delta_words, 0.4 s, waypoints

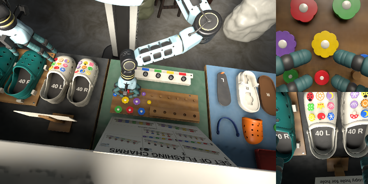R -354 470 328, 0 100 0, 99 0 -15, 112, tips 19 -66 131, 19 66 131, -19 66 131, -19 -66 131. L -13 691 240, -3 94 -34, -99 1 11, 23, tips 19 20 109, 19 -19 109, -19 -19 109, -19 19 109. Base. Camera 710, 6 93 35, 100 -6 0

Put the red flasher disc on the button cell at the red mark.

R right 0 tipaway 0 L down 2 tipaway 0 close 7t500495500i500505500m500505500r500495500 B500500500
